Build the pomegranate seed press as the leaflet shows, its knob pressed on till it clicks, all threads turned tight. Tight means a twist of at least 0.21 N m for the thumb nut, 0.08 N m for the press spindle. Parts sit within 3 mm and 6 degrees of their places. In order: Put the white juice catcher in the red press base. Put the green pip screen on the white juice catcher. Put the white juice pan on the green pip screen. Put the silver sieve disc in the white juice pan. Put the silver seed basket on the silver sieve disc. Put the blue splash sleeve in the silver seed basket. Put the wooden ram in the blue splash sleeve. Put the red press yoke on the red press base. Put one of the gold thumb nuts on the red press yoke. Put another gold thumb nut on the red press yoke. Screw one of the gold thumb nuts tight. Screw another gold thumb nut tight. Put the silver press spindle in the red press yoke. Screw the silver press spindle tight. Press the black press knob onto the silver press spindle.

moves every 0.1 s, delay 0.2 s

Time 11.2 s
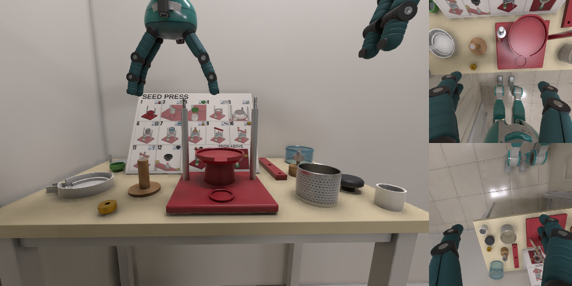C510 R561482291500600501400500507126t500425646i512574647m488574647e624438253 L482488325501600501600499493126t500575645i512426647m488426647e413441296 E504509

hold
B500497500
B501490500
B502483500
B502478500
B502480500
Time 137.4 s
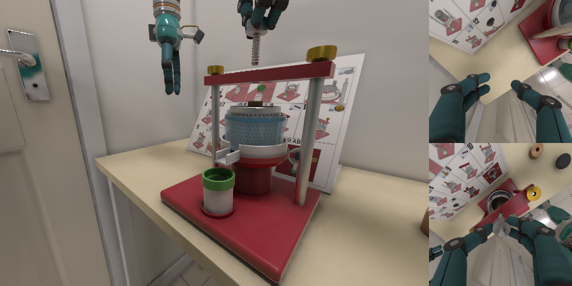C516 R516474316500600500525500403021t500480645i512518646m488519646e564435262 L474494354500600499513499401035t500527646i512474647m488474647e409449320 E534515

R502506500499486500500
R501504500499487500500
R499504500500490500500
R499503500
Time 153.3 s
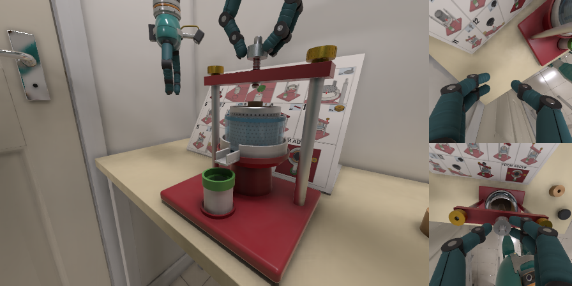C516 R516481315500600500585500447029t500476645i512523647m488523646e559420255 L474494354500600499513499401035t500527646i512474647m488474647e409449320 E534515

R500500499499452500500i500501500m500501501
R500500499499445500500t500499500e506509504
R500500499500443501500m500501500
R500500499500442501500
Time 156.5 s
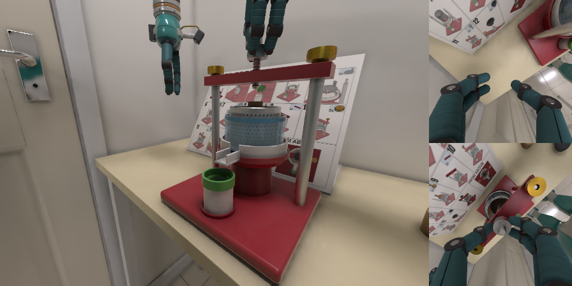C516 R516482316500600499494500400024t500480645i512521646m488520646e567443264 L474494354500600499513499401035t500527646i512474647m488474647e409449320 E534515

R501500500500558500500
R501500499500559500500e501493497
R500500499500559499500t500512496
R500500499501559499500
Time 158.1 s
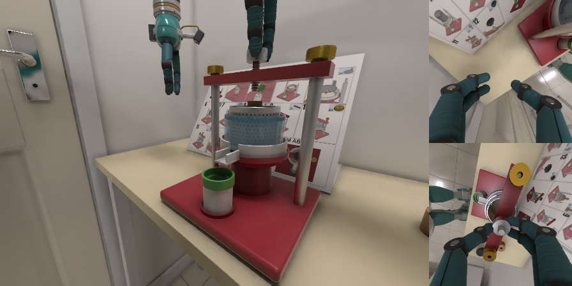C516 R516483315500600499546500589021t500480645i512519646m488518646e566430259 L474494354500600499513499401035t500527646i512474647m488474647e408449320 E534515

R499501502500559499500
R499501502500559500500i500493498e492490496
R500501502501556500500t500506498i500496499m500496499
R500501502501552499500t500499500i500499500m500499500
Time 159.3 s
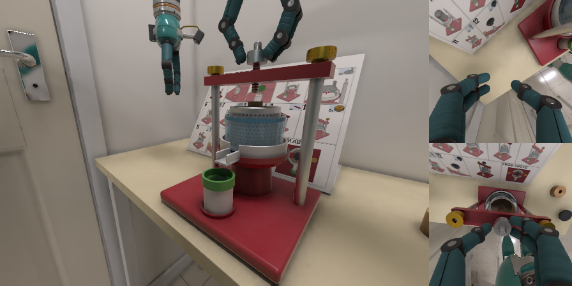C516 R516483316500600500585500447030t500476645i512523646m488523647e561422256 L474494354500600499513499401035t500527646i512474647m488474647e409449320 E534515

R500500499500451500500t500499500i500501500
R500500499500446500500e507509504
R500500499500444500500
R500500499499443500500e506509503
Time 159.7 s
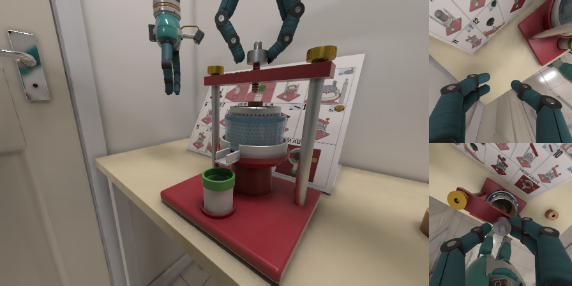C516 R516483315501600500600499497031t500475645i512523646m488523646e563425257 L474494354500600499513499401035t500527646i512474647m488474647e409449320 E534515

R501500499499444500500
R501500500500444501500
R501500500500444501500e506509503
R501500500499444500500
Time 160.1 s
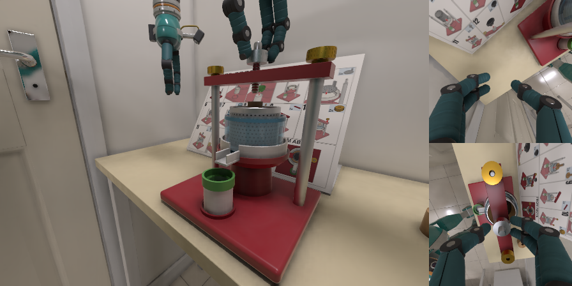C516 R516483315501600500568499574032t500475645i512524646m488524646e565429259 L474494354500600499513499401035t500527646i512474647m488474647e409449320 E534515

R501500500500443499500
R501500500500443500500e503508503
R501499500499444500500
R501500500499444500500
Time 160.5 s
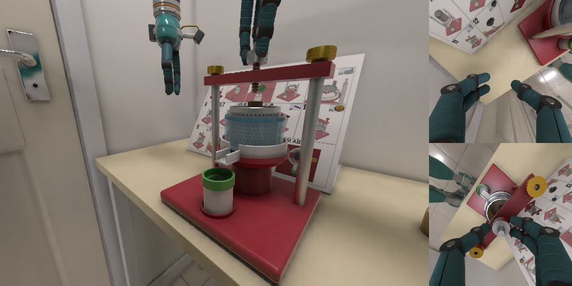C516 R516483315500600501477499597032t500475645i512524646m488524646e568434261 L474494354500600499513499401035t500527646i512474647m488474647e409449320 E534515

R500501501500444500500e501507503
R500500501500444500500
R500500501500443500500
R500501501499443500500e500506502
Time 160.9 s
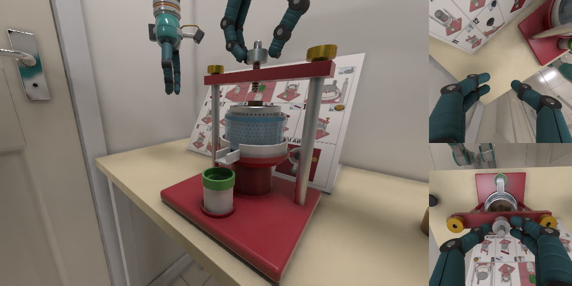C516 R517483315500600500417500556032t500475645i512524646m488524646e568437262 L474493354500600499513499401035t500527646i512474647m488474647e409449320 E534515

R500500501499444500500
R499499501500444500500
R499500501500443500500e499506502
R499500501500443500500
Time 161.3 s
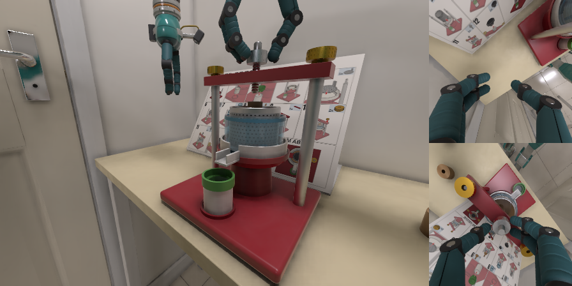C516 R517483315500600500407500464032t500475645i512524646m488524646e568441264 L474494354500600499513499401035t500527646i512474647m488474647e408449320 E534515

R499500501500444500500
R499500500500444500500e500504501
R499500500500444500500
R499500500500450500500t500504500i500496500m500496500
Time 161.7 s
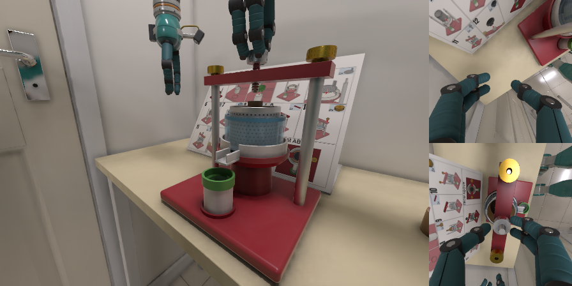C516 R516483316500600500457500410032t500475645i512524646m488524646e568443264 L474494354500600499513499401035t500527646i512474647m488474647e409449320 E534515

R499501500500459500500
R500500500500473500500t500504500i500496500e500500500
R500500500500489500500t500504500i500501500m500501500
R501500500500510500500t500504500
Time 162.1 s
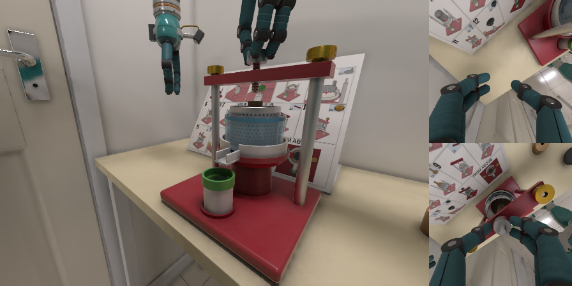C516 R516483316500600500529500404028t500477645i512523647m488521646e567445265 L474494354500600499513499401035t500527646i512474647m488474647e409449320 E534515

R501500501500532500500t500504500
R501501500500548500500t500503499i500496499m500497500e501494498
R501501499500555500500t500507497i500492498m500493498
R501500499500558500500t500511495i500489497m500490497
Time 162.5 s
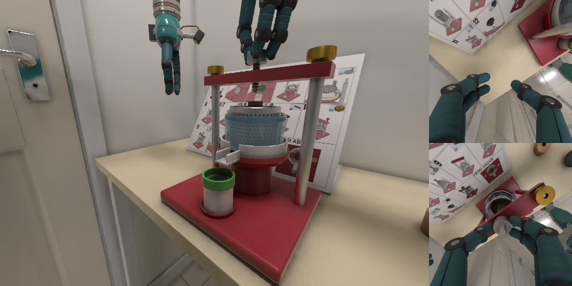C516 R516483316500600500517500402025t500481646i512523647m488522646e568444265 L474494354500600499513499401035t500527646i512474647m488474647e409449320 E534515

R501500499500559500500t500512495
R501500499500558500500t500512495m500492498e501494498
R500500499500558500500
R500500498500559500500e501492497
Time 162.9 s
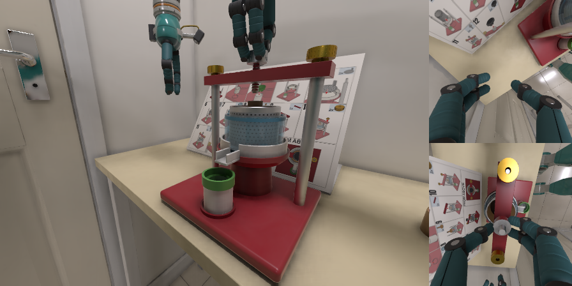C516 R517484316500600500428500430021t500482645i512521646m488519646e568442264 L474494354500600499513499401035t500527646i512474647m488474647e409449320 E534515

R499500498500559500500m500493498
R499500498500558500500
R499500498500558500500e500492497
R498500499500559500500
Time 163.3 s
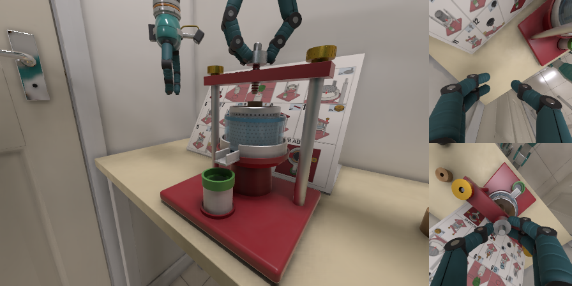C516 R517484315500600500401500512021t500481645i512520646m488518646e569439263 L474494354500600499513499401035t500527646i512474647m488474647e408449320 E534515

R497500499500559500500
R497500499501559500500e497490497
R497500499501558500500
R497500500500558500500e496490496
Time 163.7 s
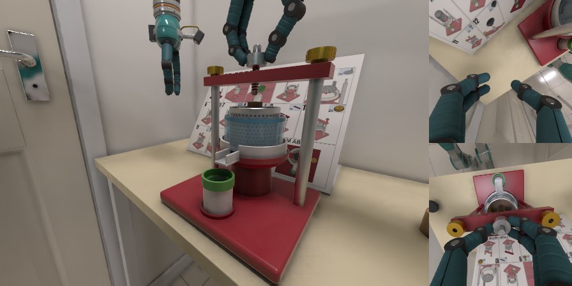C516 R517485315500600500438500579021t500481645i512520646m488518646e568437262 L474494354500600499513499401035t500527646i512474647m488474647e408449320 E534515

R497500501500559500500
R497500501501559500500
R497500502501559500500e495490496
R498500502501558500500
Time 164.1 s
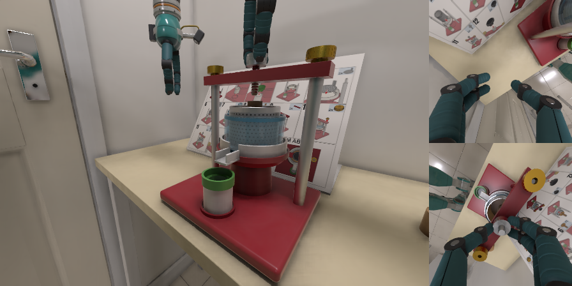C516 R517485315501600500522500598021t500481645i512520646m488518646e567432260 L474494354500600499513499401035t500527646i512474647m488474647e408449320 E534515

R498500502501558500500e494489496
R499500503501559501500
R499501503501559500500t500512496e492489495
R500500503500556500500t500505498i500496499m500497499
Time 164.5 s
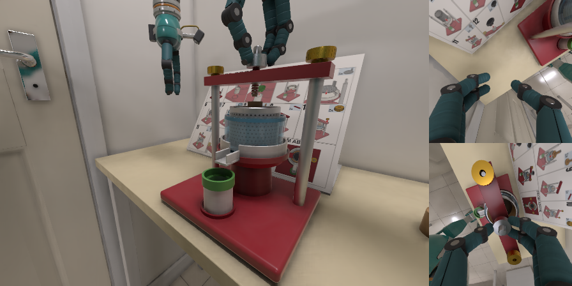C516 R516485315501600500594499534021t500481645i512520646m488519646e565427258 L474494354500600499513499401035t500527646i512474647m488474647e408449320 E534515

R500500503500552500500t500499500i500501500m500501500
R501500503501537500500t500498500i500501500m500501500
R501500502501516500500t500497500i500502500m500502500e497495498
Rt500497500i500503500m500502500
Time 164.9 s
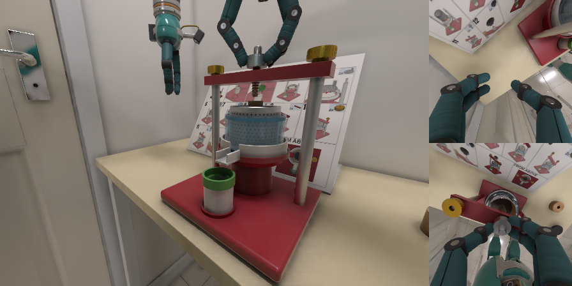C516 R516485315500600500593500462023t500481645i512521646m488520646e562424257 L474494354500600499513499401035t500527646i512474647m488474647e409449320 E534515

Ri500502500
Ri500500499
R500500500500487500500i500499500
R499500499500467500500
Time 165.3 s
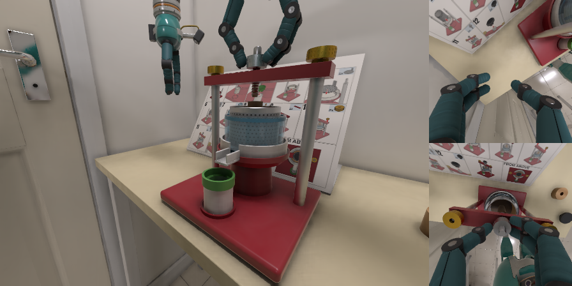C516 R516485316500600500586500449029t500477645i512524646m488523646e562423256 L474494354500600499513499401035t500527646i512474647m488474647e409449320 E534515

R500500498500452500500e507507503
R501500499500445500500
R501500499499443500500t500499500i500501500m500501500
R500500499499442500500t500498500e505510504
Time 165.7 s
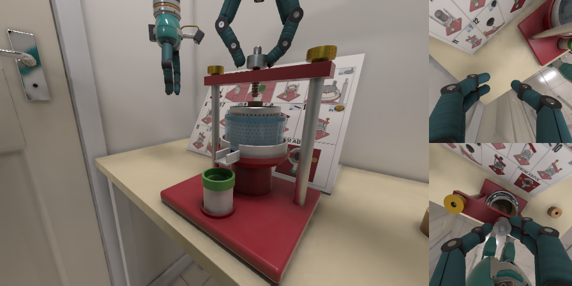C516 R516485315500600501600500501029t500477645i512523646m488523646e564426258 L474494354500600499513499401035t500527646i512474647m488474647e408449320 E534515

R500500500500441500500
R501499499500441500500m500501500
R501500499499442500500e504509503
R501500500499442500500
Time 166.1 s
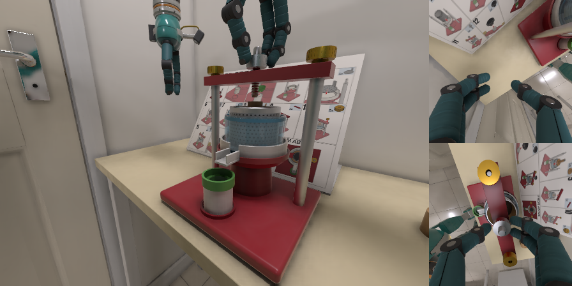C516 R516485315500600500570499571031t500475645i512524646m488524646e566430259 L474494354500600499513499401035t500527646i512474647m488474647e409449320 E534515

R501500500499441500500
R501500500500441501500e503507503
R501500501500442501500
R501500501500442500500
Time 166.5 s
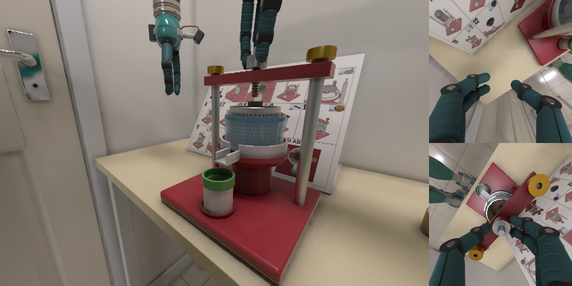C516 R517485315500600500489500599032t500475645i512524646m488524646e568435261 L474494354500600499513499401035t500527646i512474647m488474647e409449320 E534515

R501501501500441500500e501509504
R500500501499441500500
R500500500499441500500
R500501501500442500500e500506502
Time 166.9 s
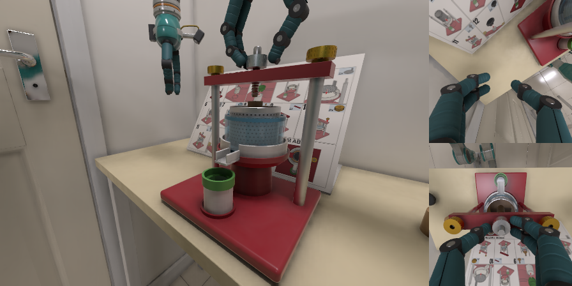C516 R517485315500600500410500544032t500475645i512524646m488524646e569439263 L474494354500600499513499401035t500527646i512474647m488474647e408449320 E534515

R500500501500442500500
R499499501500441500500
R499500501500444500500t500508500i500496500m500496500e499505502
R499500501500449500500t500509500
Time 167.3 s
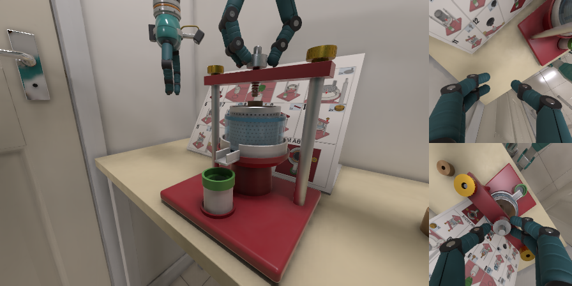C516 R517485315500600500409500458032t500475645i512524646m488524646e569442264 L474494354500600499513499401035t500527646i512474647m488474647e409449320 E534515

R499500500500464500500t500504500i500496500m500496500
R500501500500484500500t500499500i500501500m500496500
R500501500500508500500t500502499i500498499m500499499
R500501500500532500500t500508498i500495499m500496499e500494498
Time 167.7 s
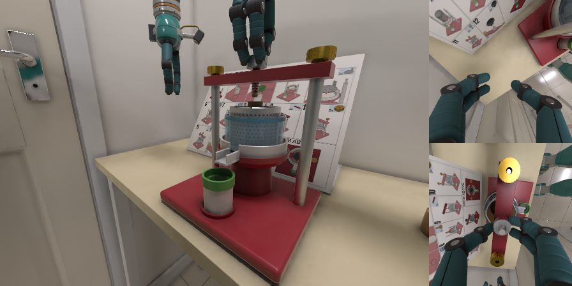C516 R517485316500600500450500414024t500480645i512522647m488521646e568444264 L474494354500600499513499401035t500527646i512474647m488474647e408449320 E534515

R501501500500548500500t500511497i500493498m500494498
R501500499500555500500
R500500498500558500500i500492498m500494498e501495498
R500500498500559500500t500511496i500491498m500493498
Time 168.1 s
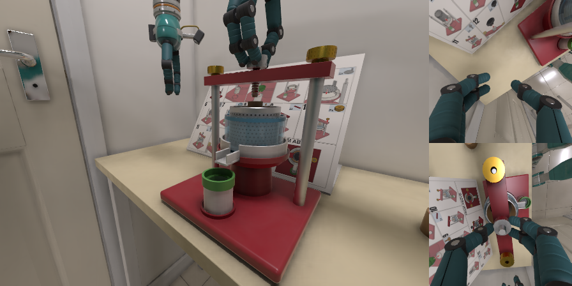C516 R517485316500600500415500448022t500482645i512521646m488520646e569442264 L474494354500600499513499401035t500527646i512474647m488474647e409449320 E534515

R499500498500558500500t500512495i500491497m500492497e500491497
R499500499500558500500m500492498
R499500499500559500500m500493498
R498500499501559500500e499491497
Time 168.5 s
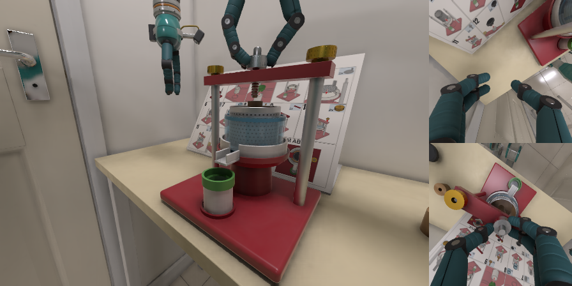C516 R517485315500600500406500533021t500482645i512520646m488519646e569439262 L474494354500600499513499401035t500527646i512474647m488474647e408449320 E534515

R498500499501559499500
R498500500500558500500
R498500501500558500500e496491497
R498500501501559500500
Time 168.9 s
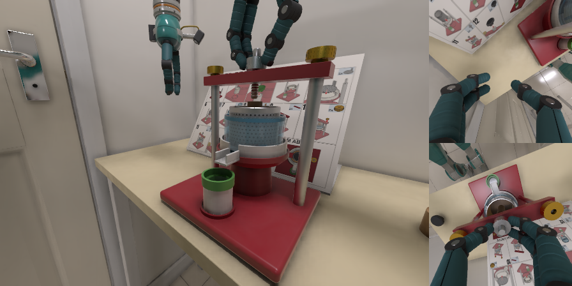C516 R517486315501600500467500594021t500482645i512520646m488519646e568436261 L474494354500600499513499401035t500527646i512474647m488474647e408449320 E534515

R498500501501559500500e496489496
R498500502500559500500
R499500502500559500500
R499500502501559499500e494489496
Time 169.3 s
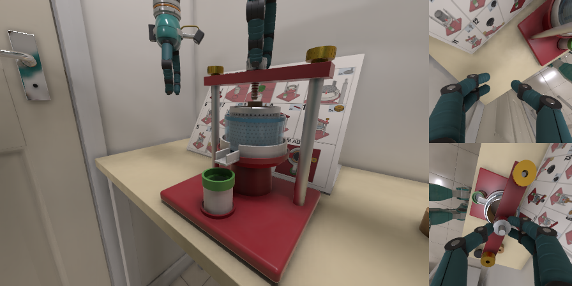C515 R516486315500600500553500585021t500481645i512520646m488519646e567431260 L474494354500600499513499401035t500527646i512474647m488474647e409449320 E534515

R499500503501556499500
R500499503501551500500e494489496
R501499502501536500500
R501499502500516500500
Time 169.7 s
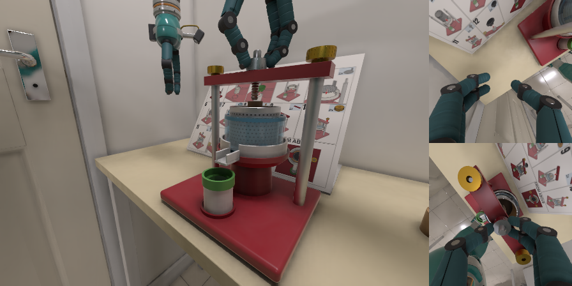C515 R516486315500600500597500525021t500482645i512521646m488519646e565428259 L474494354500600499513499401035t500527646i512474647m488474647e409449320 E534515

R501499502500504500500
hold
hold
R501499502500506500500
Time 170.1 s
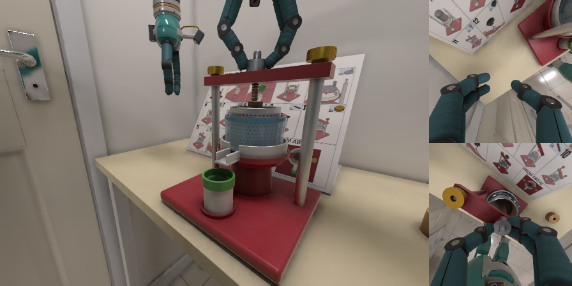C516 R516486315500600499600500492021t500482645i512521646m488519646e564426258 L474494354500600499513499401035t500527646i512474647m488474647e409449320 E534515

R501499502500516500500
R501499502501521500500
R501499502501523500500
R502499502500518500500
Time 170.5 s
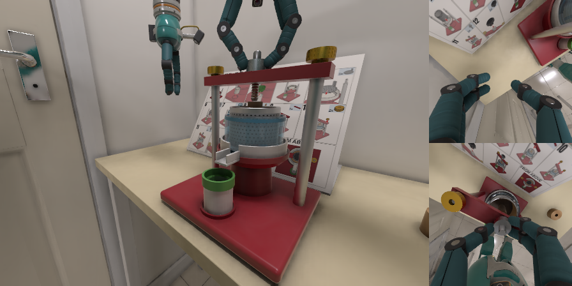C516 R516487315500600499597500477021t500482645i512521646m488519646e563426258 L474494354500600499513499401035t500527646i512474647m488474647e409449320 E534515

hold
hold
Ri500492498
Rt500506498i500496499m500496499
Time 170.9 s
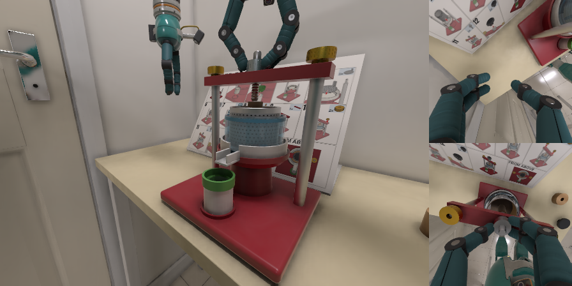C516 R516487315499600499591500458021t500482645i512521646m488519646e563425257 L474494354500600499513499401035t500527646i512474647m488474647e409449320 E534515

R501500502t500499500i500501500m500501500
Rt500498500i500502500m500502500
R501497501t500497500i500503500m500503500
R501487500t500497500i500504500m500503500e496492496
R502476498t500499500i500501500m500501500
R510472489500495500500t500490500i500508500m500508500
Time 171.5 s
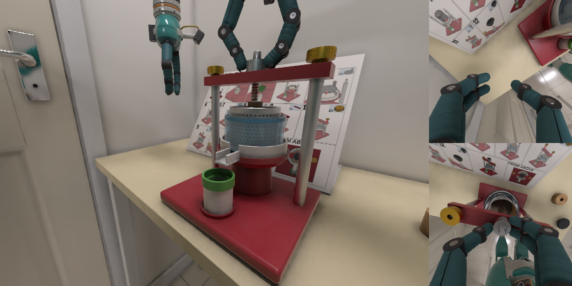C516 R516485315500600499591500458027t500479645i512523646m488523646e563425257 L474494354500600499513499401035t500527646i512474647m488474647e408449320 E534515

R520475480500489500500t500482500i500516500m500517500
R529487471500485500500t500483500
R533500466500482500500
R534507465500481500500e544496474
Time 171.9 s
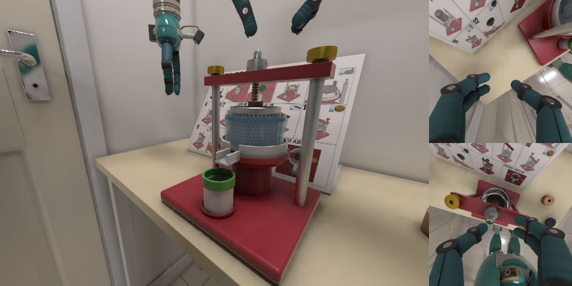C516 R524474307500600500596500471056t500463645i512537646m488536647e572418250 L474494354500600499513499401035t500527646i512474647m488474647e409449320 E534515

R533511465499481500500e541500474
R531518467499483500500e538505476
R530525470499485500500
R528530472499486499500
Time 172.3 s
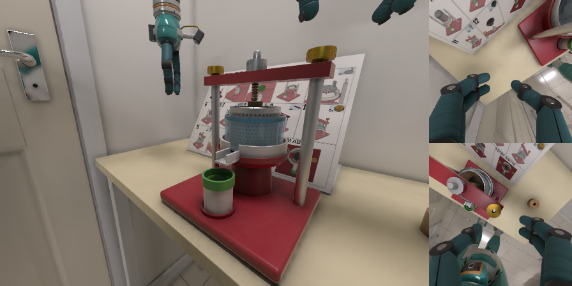C516 R537478294500600501600500496064t500459645i512540646m488540646e587417241 L474494354500600499513499401035t500527646i512474647m488474647e409449320 E534515

R526533474500486500500
R525535474500486500500
R525535474500487500500
R525534475499487500500
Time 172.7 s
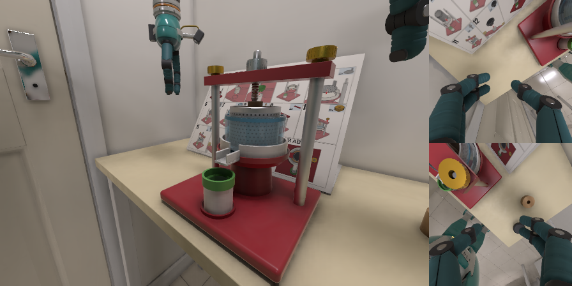C516 R549492282500600501598500518064t500459645i512540646m488540646e602423232 L474494354500600499513499401035t500527646i512474647m488474647e409449320 E534515

R525534475499487500500e522517479
R525535475500487500500e520516477
R525535474500487500500
R524533475500487500500
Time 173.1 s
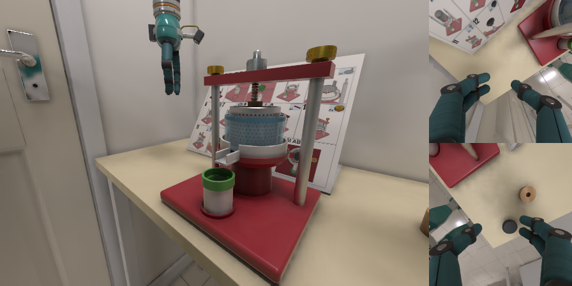C516 R560507271500600501593500538064t500459645i512540646m488540646e613431223 L474494354500600499513499401035t500527646i512474647m488474647e408449320 E534515

R522530478500488499500
R516522483500491499500
R509513490500495500500
R505507495500497500500
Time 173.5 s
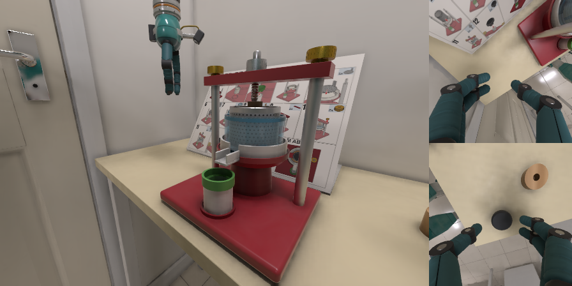C516 R571522260501600501583499556064t500459645i512540646m488540646e622441210 L474494354500600499513499401035t500527646i512474647m488474647e408449320 E534515

hold
hold
R500500500
hold
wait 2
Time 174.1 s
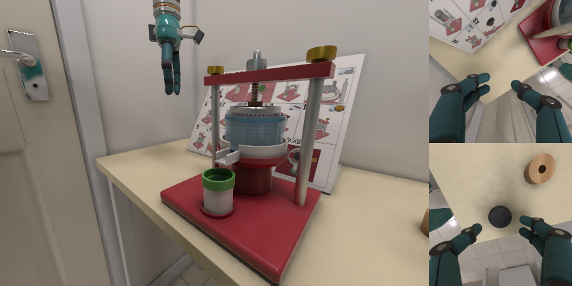C516 R573524259501600501582499558064t500459645i512540646m488540646e623442209 L474494354500600499513499401035t500527646i512474647m488474647e409449320 E534515

R499516499499500501500t500503500i500498500m500498500
R499531498t500506500i500495500m500495500e501513511
R500530498t500502500i500498500m500498500
R500520500500500500500t500503500i500497500m500497500
R500511500t500505500i500490500m500490500
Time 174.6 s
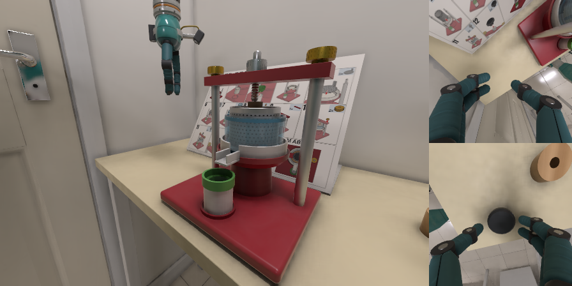C516 R572534258500600500582500558057t500463645i512537646m488537646e624446212 L474494354500600499513499401035t500527646i512474647m488474647e408449320 E534515

hold
R500501500t500505500i500495500m500495500
Rt500506499
Rt500517496i500491498m500490498
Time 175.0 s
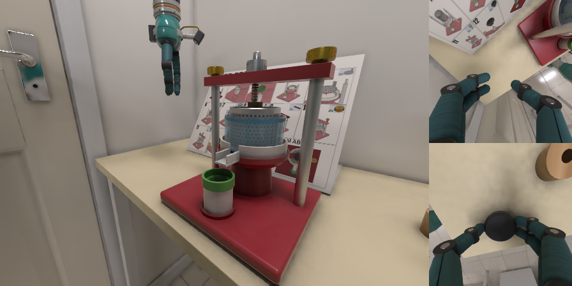C516 R572537258500600500582500558050t500465646i512532647m488532647e624448213 L474494354500600499513499401035t500527646i512474647m488474647e408449320 E534515

Rt500527492i500482496m500482496
Rt500528491i500480494m500480494
Rt500528491i500478494m500478494
R500498500m500477494
R499488501m500478494
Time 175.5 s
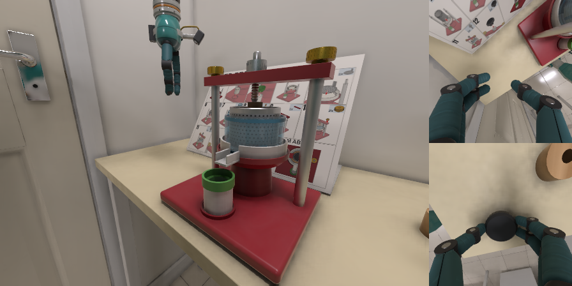C516 R572537258500600500582500558047t500468645i512532646m488532647e624448213 L474494354500600499513499401035t500527646i512474647m488474647e408449320 E534515

R496475505
R488465512
R482460518
R479459522e484477519
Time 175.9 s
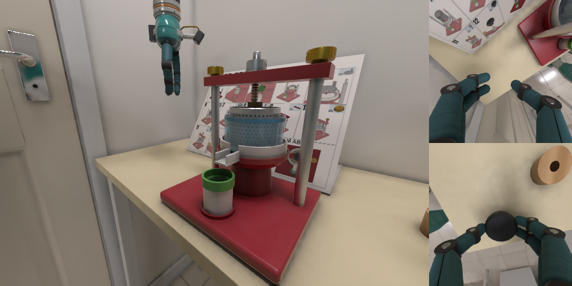C516 R571530260500600500582500558047t500468645i512532646m488532647e623445213 L474494354500600499513499401035t500527646i512474647m488474647e408449320 E534515

R478459523e482477520
R478459522e481478519
R479460522
R479460523
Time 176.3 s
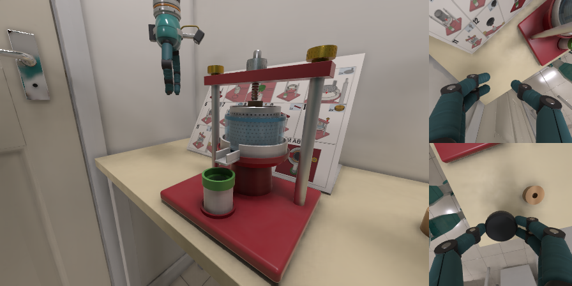C516 R561511269500600500582500558047t500468645i512532646m488532647e617436220 L474494354500600499513499401035t500527646i512474647m488474647e409449320 E534515

R478460523
R478460523
R478460523
R477460523e472482517
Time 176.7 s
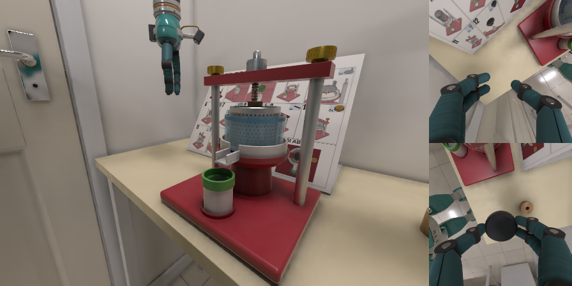C516 R551491280500600500582501558047t500468645i512532646m488532647e606426230 L474494354500600499513499401035t500527646i512474647m488474647e409449320 E534515

R476463524e469483518
R472471529e466488523
R469479533
R466487535
